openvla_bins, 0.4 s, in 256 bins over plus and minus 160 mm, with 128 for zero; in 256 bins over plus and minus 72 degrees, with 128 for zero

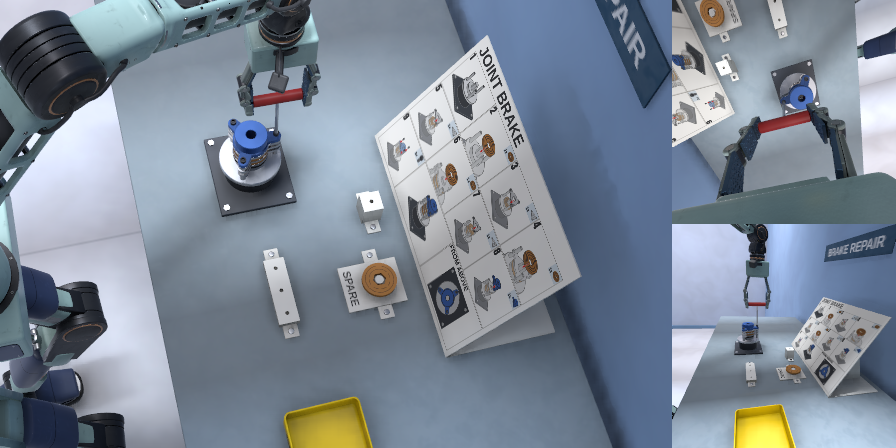R -90 -193 1578, -8 43 90, -97 18 -17, 78. Base. Camera 2384, 9 -43 -90

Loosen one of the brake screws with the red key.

127 129 127 135 93 51 126 128 128 128
